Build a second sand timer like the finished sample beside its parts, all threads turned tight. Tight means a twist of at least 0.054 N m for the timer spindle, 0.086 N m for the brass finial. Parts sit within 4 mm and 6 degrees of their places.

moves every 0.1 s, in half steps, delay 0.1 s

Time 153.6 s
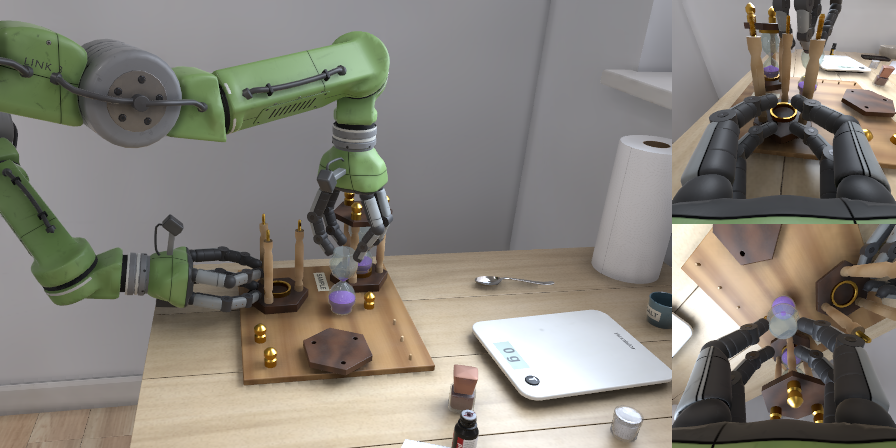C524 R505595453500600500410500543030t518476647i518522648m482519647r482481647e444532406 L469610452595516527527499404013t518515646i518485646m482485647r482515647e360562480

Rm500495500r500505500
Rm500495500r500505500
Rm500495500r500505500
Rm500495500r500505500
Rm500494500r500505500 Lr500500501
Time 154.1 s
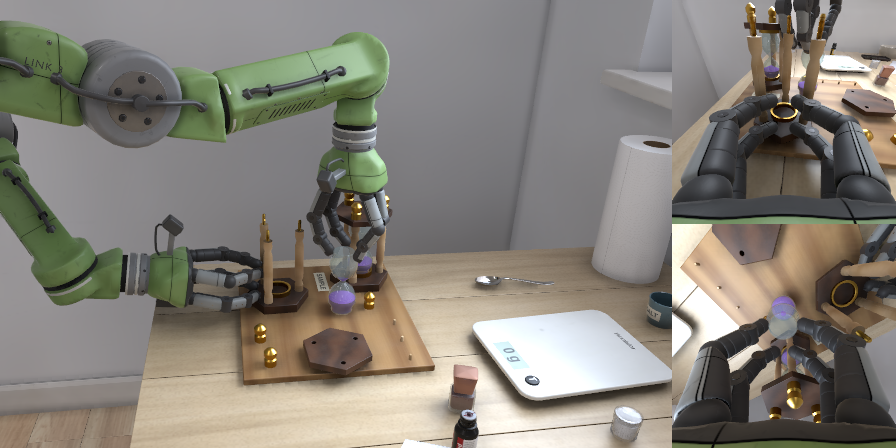C524 R505595453500600500410500543030t519476647i518522647m482512647r482488647e443532407 L469610452595516527527499404013t518515646i518485646m482485647r482515646e360562480

Rm500494500r500505500
Rm500497500r500503500
Rt500505499i500492498m500494497r500506497
Rt500509497i500486495m500489493r500512493
Rt500512496i500482493m500485491r500515491
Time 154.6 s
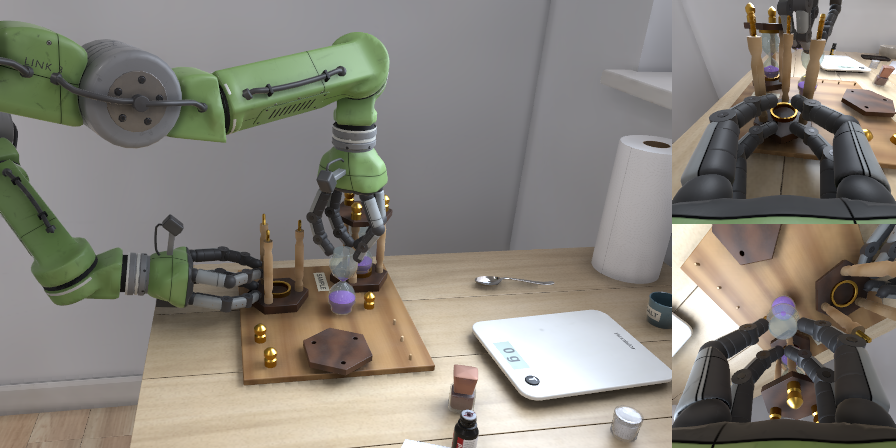C524 R505595453500600500410500543029t519477646i518522647m482506647r482493647e443532407 L469610452595516527527499404013t518515646i518485646m482485647r482515647e360562480

Ri500483494 Lm500498501
Rt500512496r500514493
hold
R500496500
R500486500
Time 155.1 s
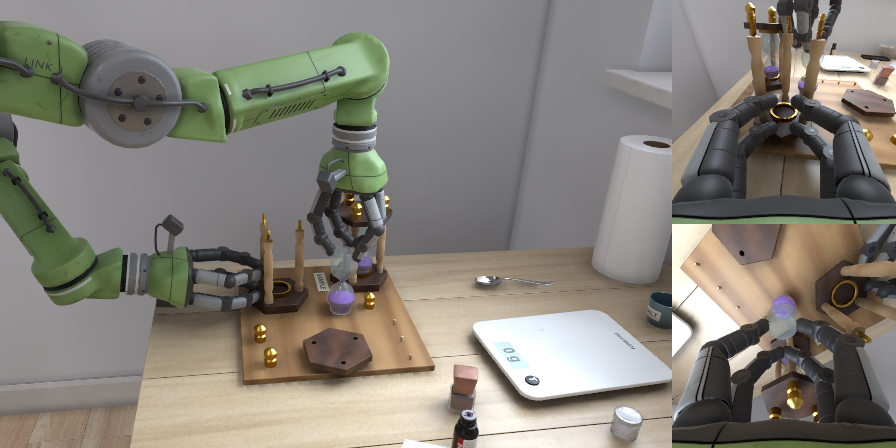C524 R505595453500600500410500543026t519478646i518520646m482505645r482494645e443532407 L469610452595516527527499404013t518515646i518485646m482485647r482515647e360562480

R500472500
R500446500
R500418500
R492402502500498500500
R478400505500496502500
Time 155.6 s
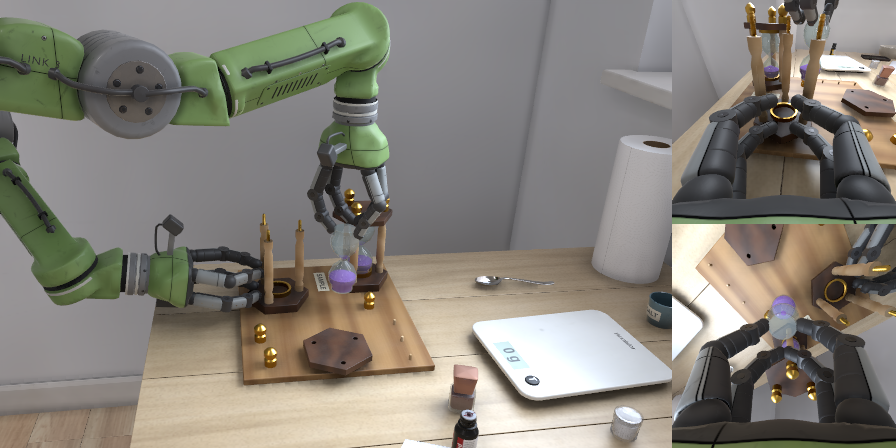C524 R505583453500600500410500543026t519478646i518520646m482505645r482494645e444528407 L469610452595516527527499404013t518515646i518485646m482485647r482515647e360562480

R458406511500492502500 Lm500498500
R439414516498488502500
R425422521498486502500e456452501 Le498502500
R421432523498484502500e450442498 Le498504500
R429462518498486502500e456458495 Lm500498501e498504500
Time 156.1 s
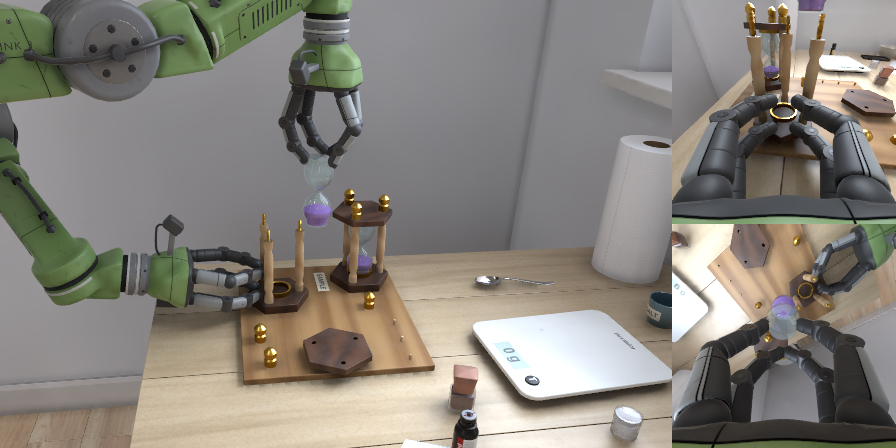C524 R490557457501600501406500534026t519478646i518520646m482505645r482494645e434516407 L469610452595516527527499404013t518515646i518485646m482485646r482515647e360562480

R444498514498488502500e464486493
R468546507e476518493 Lr500501499
R488580504e486544492 Le498502500
R496596500e492556492 Le500502502
R500588500502500500500
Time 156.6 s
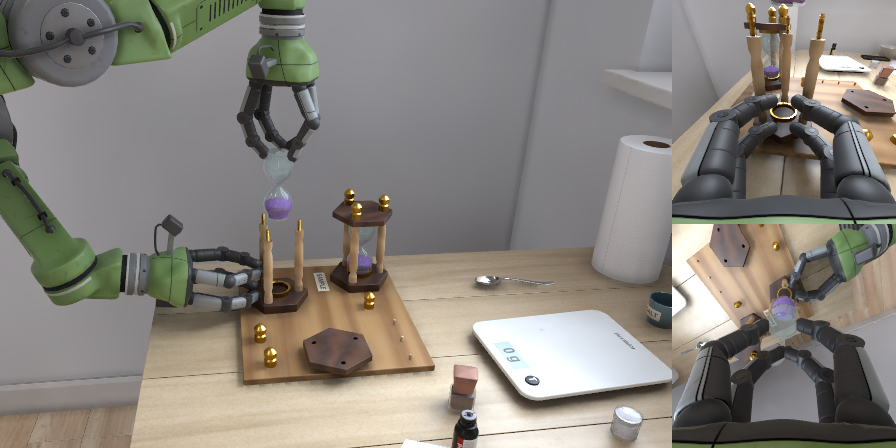C524 R480563459500600499404500527026t519478646i518520646m482505645r482494645e429519406 L469610452595516527527499404013t518515646i518485646m482485646r482515646e360563480

R502578498 Lm500498501
R502564498 Lr500500501
R500554500
R500546500
R500534500 Lr500500501
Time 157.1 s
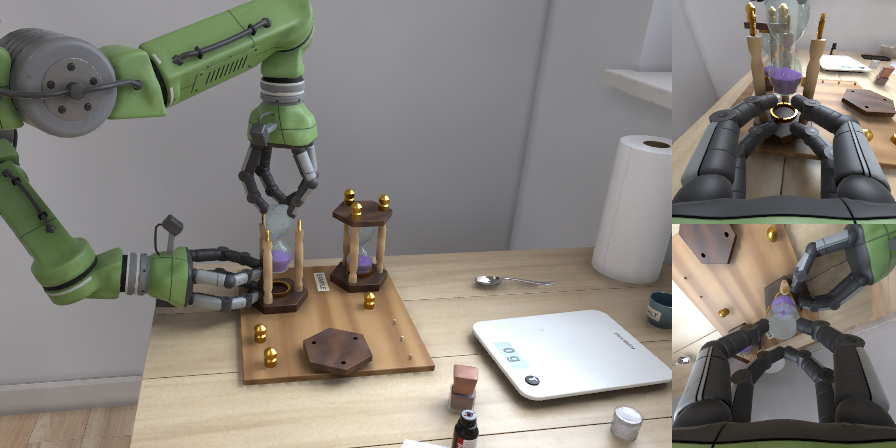C524 R480583459500600500404500527026t519478646i518520646m482505645r482494645e427530404 L469610452595517527527499404013t518515646i518485646m482485646r482515646e360562480

R500522498
R502510498
hold
hold
R500500500
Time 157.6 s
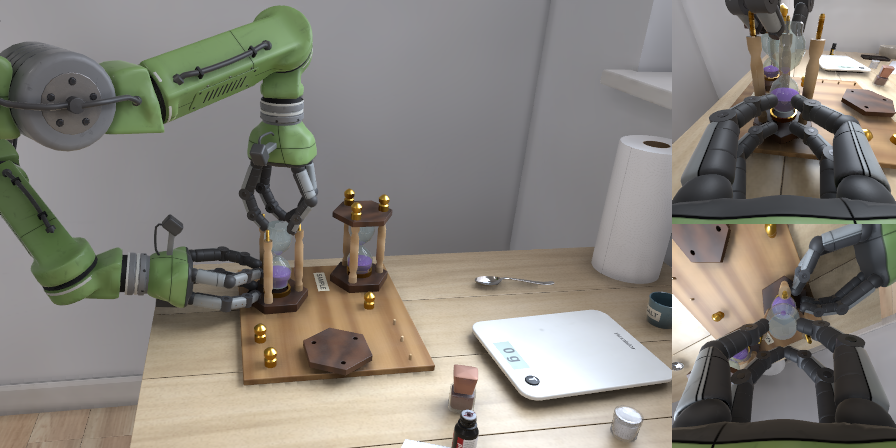C524 R480588459500600500404500527026t519478646i518520646m482505645r482494645e427532404 L469610452595516527527499404013t518515646i518485646m482485646r482515647e360562480

hold
Lm500499501r500501500
hold
hold
hold
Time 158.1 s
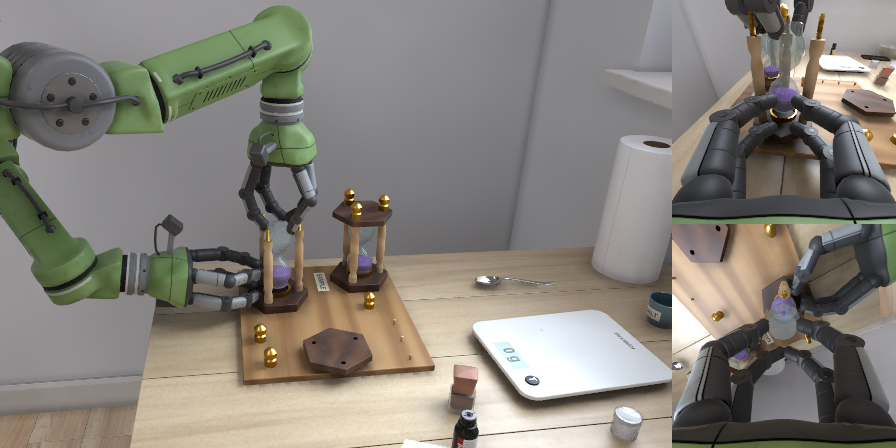C524 R480588459500600500404500527026t519478646i518520646m482505645r482494645e427532404 L469610452595516527527499404013t518515646i518485646m482485647r482515647e360562480

hold
R500502498
hold
R500504498 Lm500498501
R500506500
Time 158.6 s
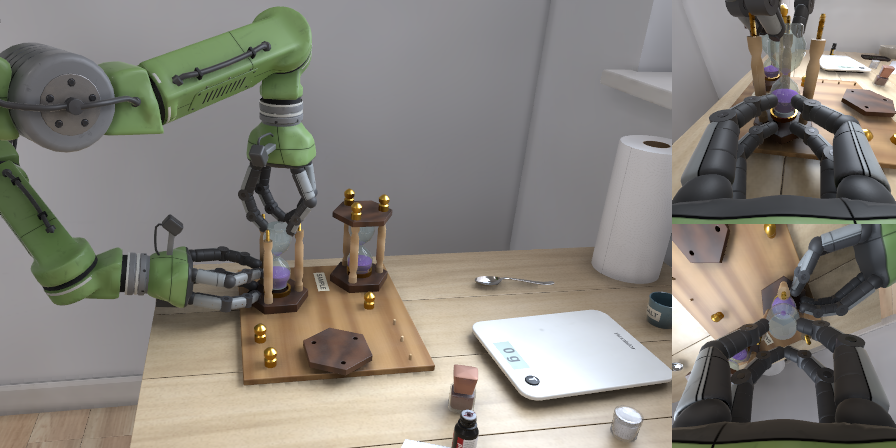C524 R480589459500600500404500527026t519478646i518520646m482505645r482494645e427533404 L469610452595516527527499404013t518515646i518485646m482485647r482515647e360562480

R500510500
R502508500
R502508498
R502508498
hold
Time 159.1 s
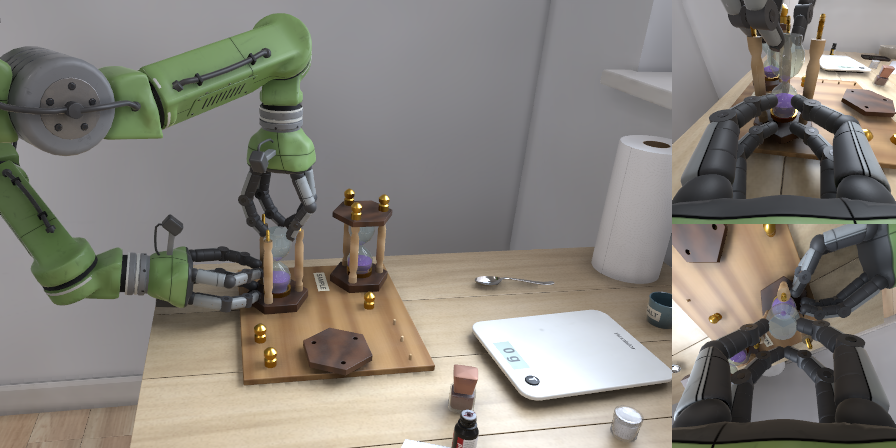C524 R480591459500600500404500527026t519478646i518520646m482505645r482494645e427534404 L469610452595516527527499404013t518515646i518485646m482485647r482515647e360562480

R500502500
R500502500
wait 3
Rt500508498i500490497m500490496r500509496 Lm500497501
Rt500502499i500497499m500498499r500502499
Rt500499500i500501500m500501500r500499500
Rt500498500i500501500m500501500r500499500
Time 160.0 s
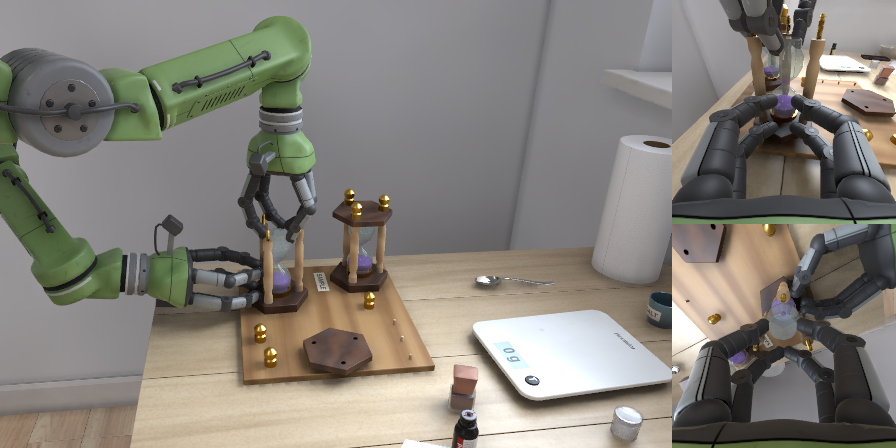C524 R480591459500600500404500527029t519477646i518522646m482506646r482493646e427534404 L469610452595516527527499404013t518515646i518485646m482485647r482515647e360562480

Rt500498500i500501500m500502500r500498500
Rt500497500i500502500m500502500r500498500
Rt500494500i500507500m500510500r500490500
Rt500494500i500507500m500516500r500484500
Rt500497500i500504500m500517501r500484501
Rt500501500i500500501
Rt500503500i500498500
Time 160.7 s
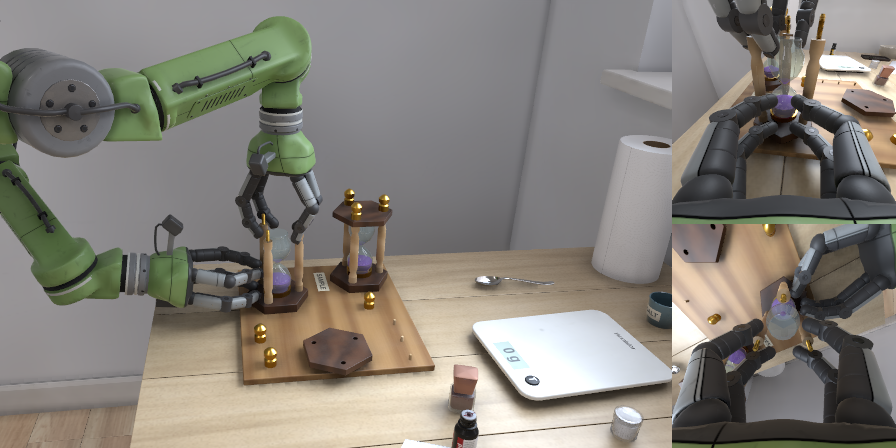C524 R480591459500600500404500527043t519470646i518529646m482521646r482479646e427534404 L469610452595516527527499404013t518515646i518485646m482485647r482515647e360562480

hold
hold
Rr500499500
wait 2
R502484500
R506468498t500497500i500503500m500504500r500496500
R522456491500506500500t500492500i500509500m500509500r500491500
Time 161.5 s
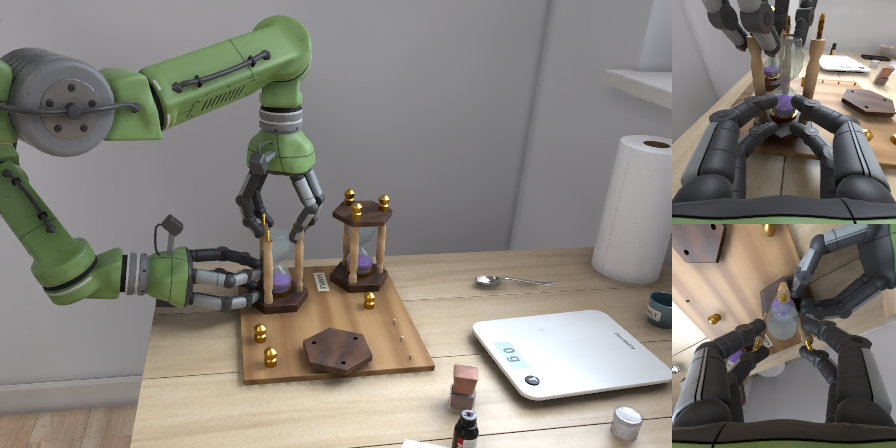C524 R480589459500600500404500527038t519472646i518527647m482527647r482473647e427533404 L469610452595516527527499404013t518515646i518485646m482485647r482515647e360562480

R543454483500512500500t500487500i500514500m500514500r500486500
R569464466500522500500t500484500i500517500m500517500r500483500
R586484445500530500500t500482500i500518500m500518500r500482500
R583498423500536500500t500484500i500517500m500517500r500483500
R569510410500540500500i500511500r500489500
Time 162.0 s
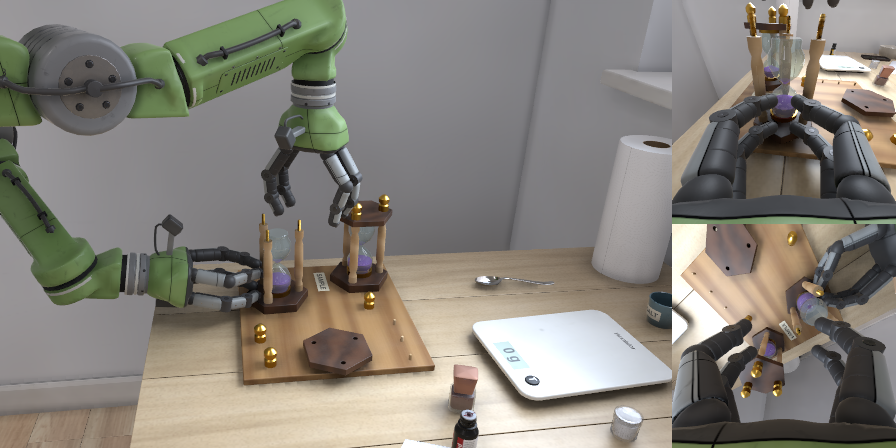C524 R493581452500600500409500542075t519454647i518545647m482545647r482455647e435528403 L469610453595516527527499404013t518515646i518485646m482485647r482515647e360562480

R545530406500536500500
R521554411498530500500
R499578422498524500500
R488594434500520498500
R486592448500516498500
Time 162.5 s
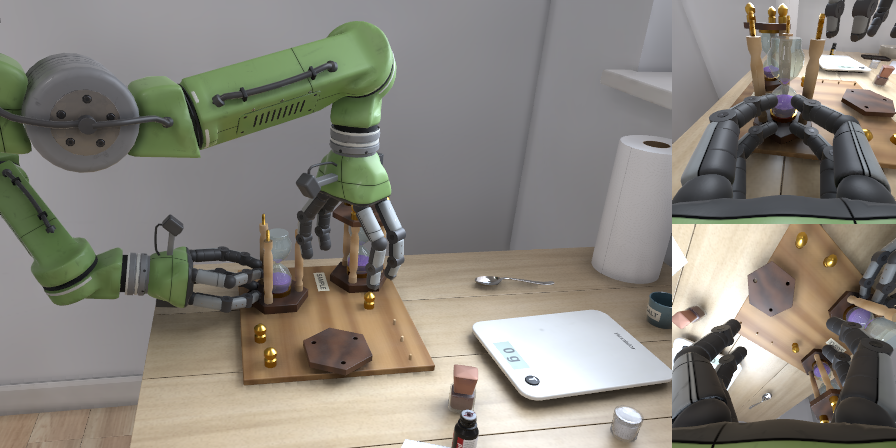C524 R503594427500600500427499569096t519444646i518556647m482556647r482444647e435538390 L469610452595516527527499404013t518515646i518485646m482485647r482515647e360562480

R491580460500512500500
R495556478
R498532492
R500514500
hold
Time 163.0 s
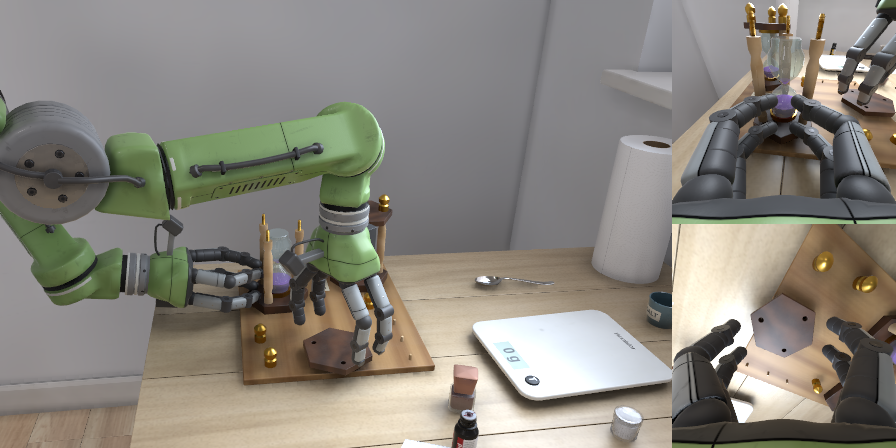C524 R501610420500600501432499574096t519444646i518556647m482556647r482444647e432544387 L469610452595516527527499404013t518515646i518485646m482485647r482515647e360562480

hold
hold
R500500500
hold
hold
Lm500498501
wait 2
R500506500
R502512500
R502518500
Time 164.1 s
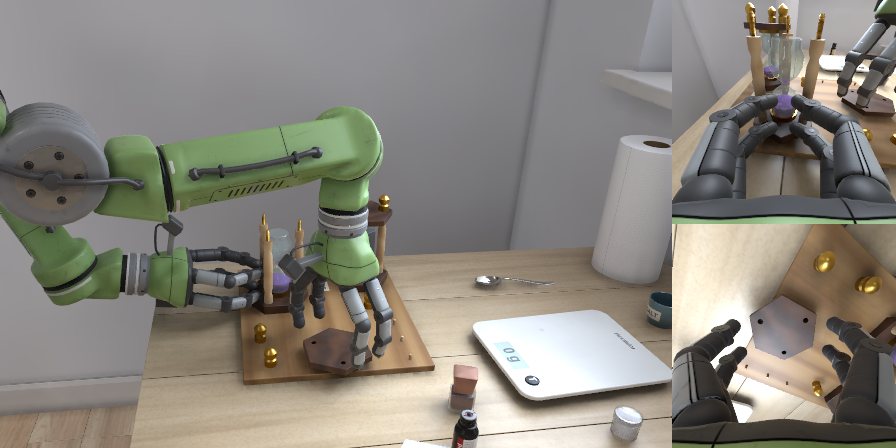C524 R501611420500600500432500573096t519444646i518556647m482556647r482444647e432544387 L469610452595516527527499404013t518515646i518485646m482485647r482515647e360562480

R502522500t500507500i500498500m500498500r500502500
R500520500t500509500i500496500m500496500r500504500
R500512500t500507500
R500506500t500501500i500496500m500496500r500504500
Ri500496500m500496500r500504500
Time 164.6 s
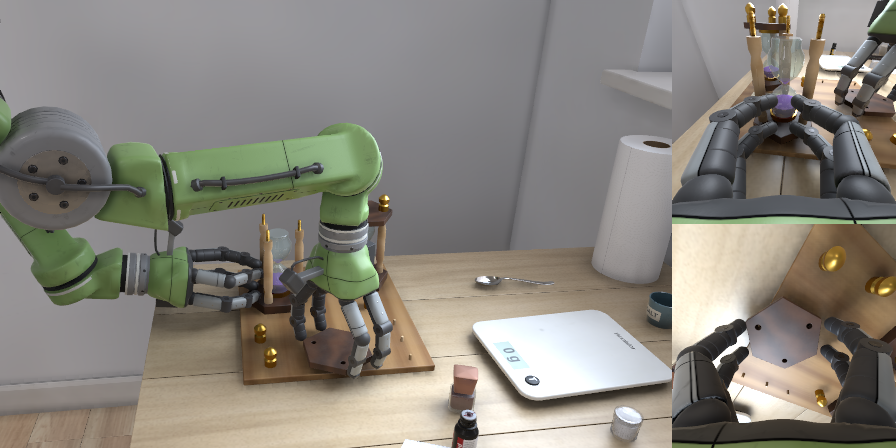C524 R501615420500600500432500573085t519452646i518553647m482553647r482447647e432545387 L469610452595516527527499404013t518515646i518485646m482485647r482515647e360562480

Ri500496500m500496500r500504500
Rt500501500i500496500m500496500r500504500
Rt500503500i500496500m500496500r500504500
Ri500501500m500496500r500500499
Rt500501500i500496500r500504500
Rt500508500i500485499m500486499r500515499
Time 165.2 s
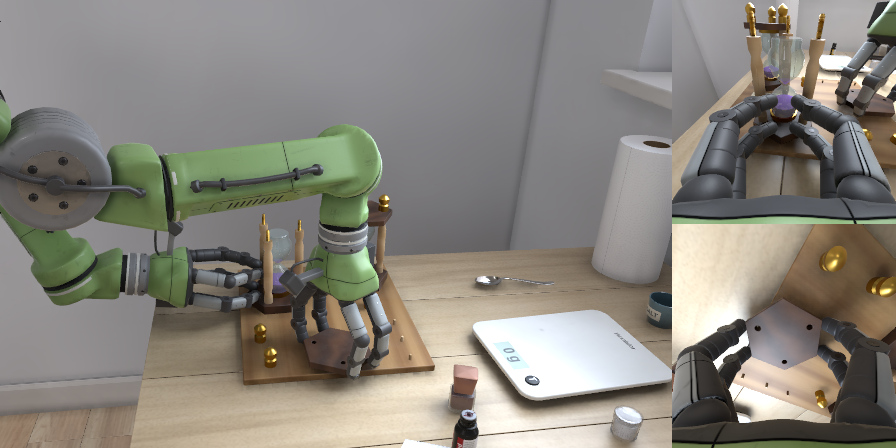C524 R502615420500600500432500573081t519452647i518549647m482548647r482451646e432545387 L469610452595516527527499404013t518515646i518485646m482485647r482515647e360562480

Rt500516499i500474497m500476497r500525498
Rt500519499i500473497m500473497r500528497
R500498500 Lr500501501
R498488504500498500500 Lm500499501
R496472508500492500500
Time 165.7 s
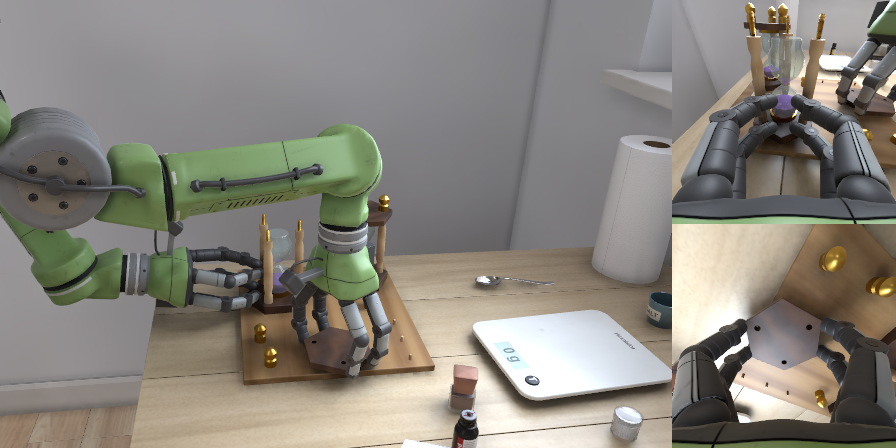C524 R501615420500600500432500573077t519453647i518546647m482546646r482453647e432545387 L469610452595516527527499404013t518515646i518485646m482485647r482515647e360562480

R492446514498484500500t500517498
R491420520498476500500
R487402526500470500500
R485394531500466502500 Lr500501500
R481394535500462502500 Lm500498501
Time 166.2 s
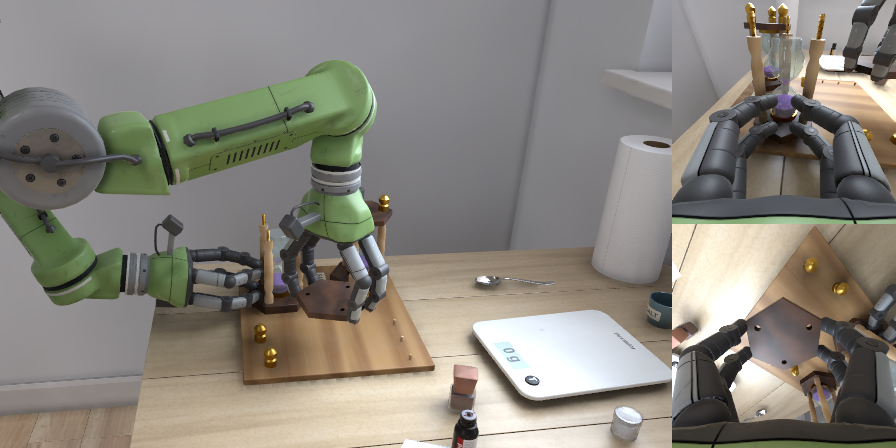C524 R498593426500600500417500556077t519453647i518547647m482546646r482453647e431539389 L469610452595516527527499404013t518515646i518485646m482485647r482515647e360562480

R479400537500458502500e499442518 Le498502500
R472422547498444502500
R464446559498428500500
R456472572500412500500
R451490578500402502500
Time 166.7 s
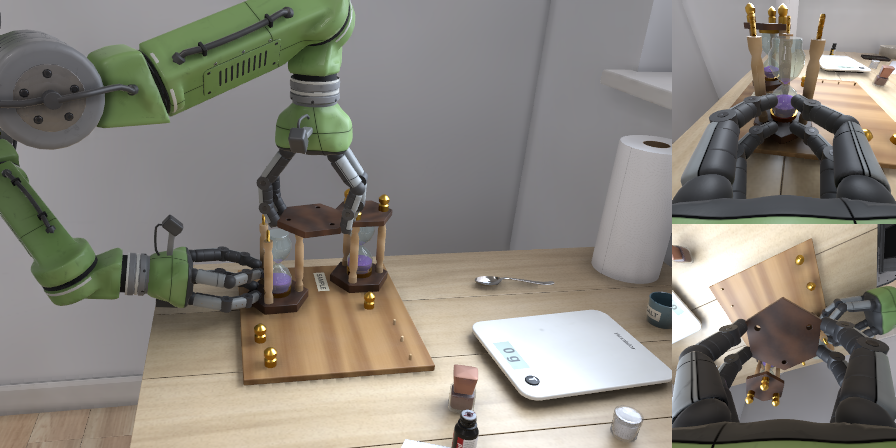C524 R491575437501600500400501509077t519453647i518546647m482546646r482453647e429528393 L469610452595516527527499404013t518515646i518485646m482485647r482515647e360563481

R450504574500402502500
R456514566500410500500
R468526547502432500500
R479534529502456502500
R490532512502478500500
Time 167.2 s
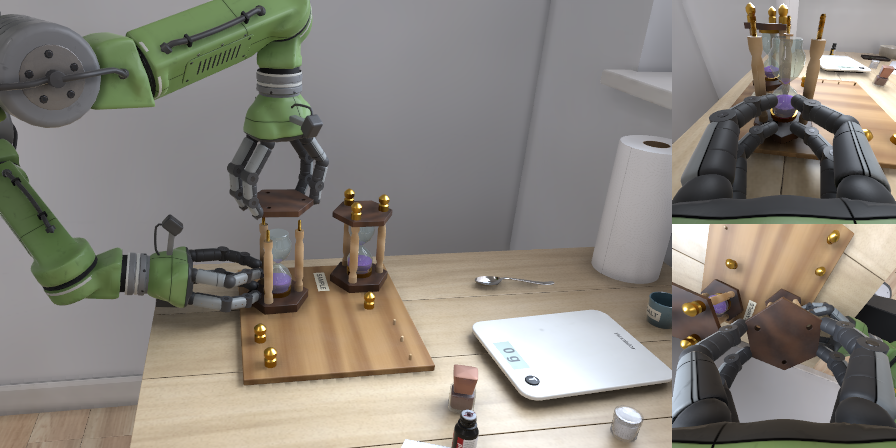C524 R479579454500600500423500436077t519453647i518546647m482546646r482453647e425526400 L469610452595516527527499404013t518515646i518485646m482486647r482515647e360563481

R498524504
R502514500500500500500
R502504498 Lm500497500r500500499
hold
hold
Lm500497501
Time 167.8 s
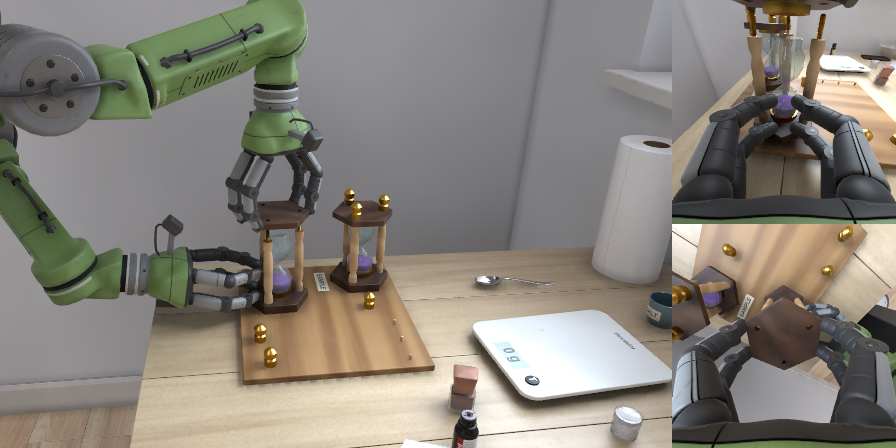C524 R478583455500600500427500432077t519453647i518547647m482546646r482453647e425528401 L469610452595516527527499404013t518515646i518485646m482485646r482515646e360563480

hold
Lr500500501
hold
Lm500497502
Lr500500501
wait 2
Lm500498501
R502504500
R502508500
R502510498500502500500 Lr500501500
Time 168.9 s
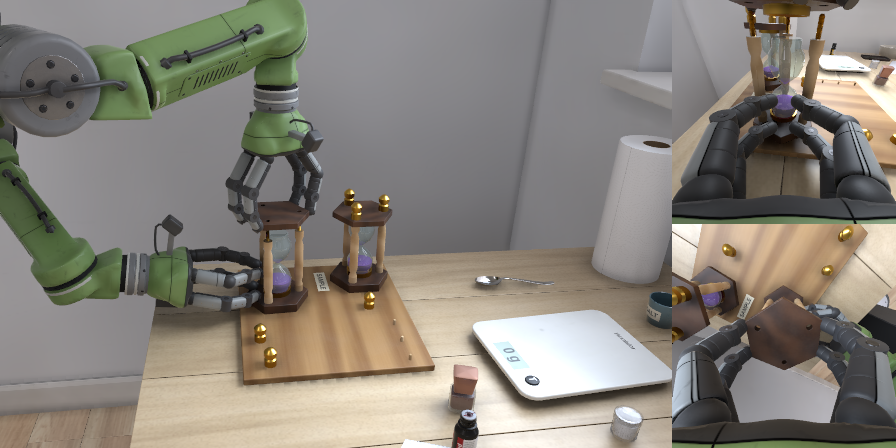C524 R478584455500600500427500432077t519453647i518547647m482546646r482453647e425528401 L469610452595516527527499404013t518515646i518485646m482485647r482514647e360563481

R500510498
R500512500
R500512500
R502510500
R502510500
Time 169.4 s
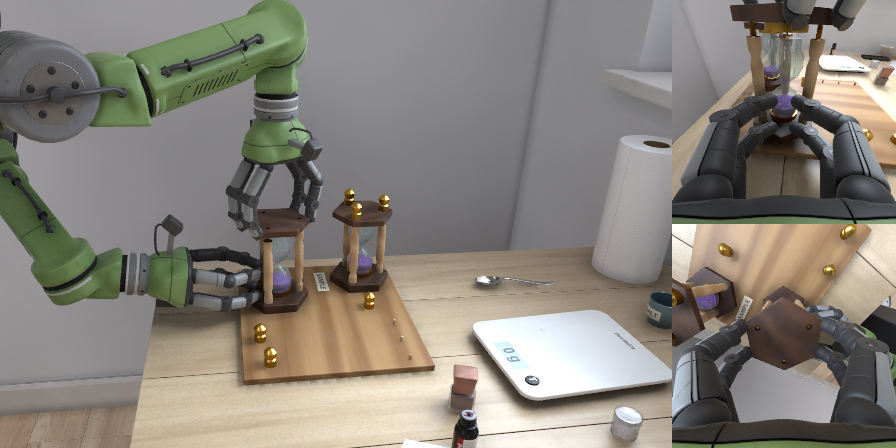C524 R478586455500600500426500433077t519453647i518547647m482546646r482453647e425529401 L469610452595516527527499404013t518515646i518485646m482485647r482515647e360563481

R500512500 Lr500501500
R500510500
R500506500
R502504500
hold
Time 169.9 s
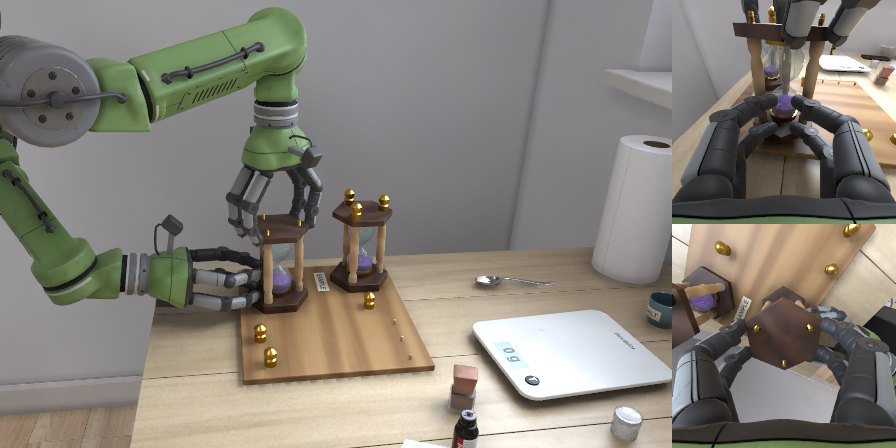C524 R478589455500600500426500433077t519453647i518547647m482546646r482453647e425531401 L469610452595516527527499404013t518515646i518485646m482485647r482515646e360563481

hold
Rt500513499i500480498m500480498r500521498
Rt500504500i500493500m500493500r500507500
Rt500499500i500501500m500501500r500499500
Rt500499500i500501500m500501500r500499500
Rt500498500i500502500m500502500r500498500
Rt500498500i500502500m500502500r500498500
Rt500494500i500505500m500505500r500495500
Rt500495500
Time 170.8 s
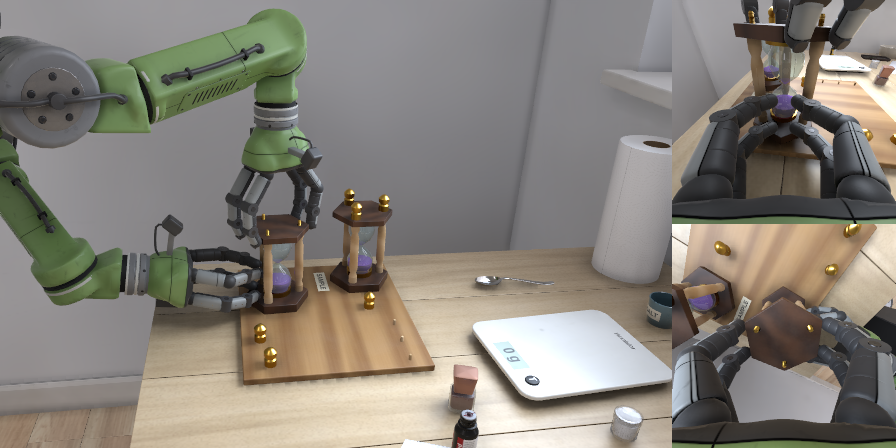C524 R478589455500600500426500433084t519450647i518550646m482550646r482450646e425531401 L469610452595516527527499404013t518515646i518485646m482485647r482515646e360563481

Rt500497500 Lm500498501
hold
hold
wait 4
R500484498 Lr500501501
R500468494500496500500t500505500i500497500m500497500r500503500
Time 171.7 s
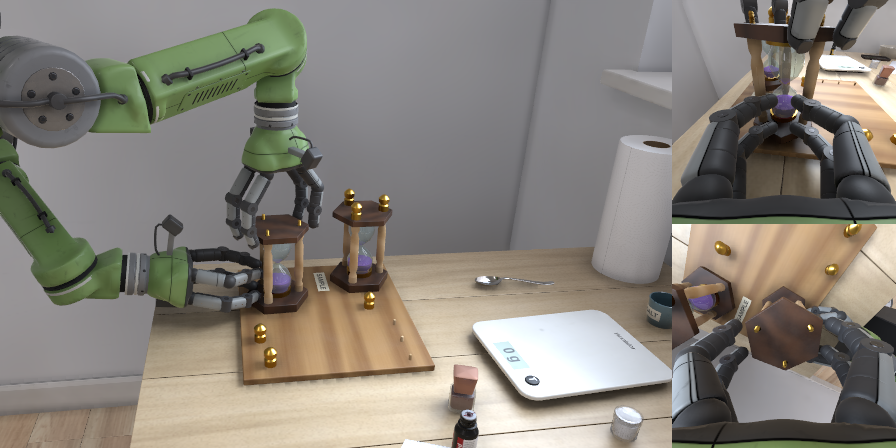C524 R478589455500600500426500433092t519446647i518554646m482553646r482446646e425531401 L469610452595516527527499404013t518515646i518485646m482485647r482515646e360563481

R499454474500484500500t500511500i500491500m500491500r500509500
R496452448500470502500t500513500i500488500m500488500r500512500
R491466414500450502500i500488500m500488500r500512500
R490490388500434500500i500488500m500488500r500512500 Lr500501500
R490520384498434500500t500503500i500488500m500488500r500512500e456524433 Le500500498
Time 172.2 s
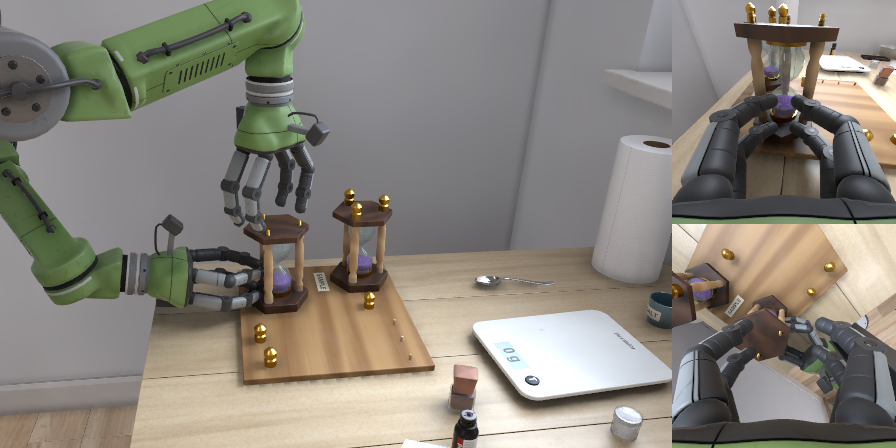C524 R477578441500600501448501414066t519459647i518541646m482541646r482459646e421527393 L469610453595516527527499404013t518515646i518485646m482485647r482515647e360563481

R492546396498440502500t500504500i500488500m500488500r500512500e462546445 Le500498500
R495578418498452502500t500509500i500488500m500488500r500512500e467550459
R498600440498464500500t500512500i500489500m500489500r500511500 Le498498500
R497604456498474500500t500512500i500495500m500495500r500505500 Lm500498500
R499590466498480500500i500499500m500499500r500501500
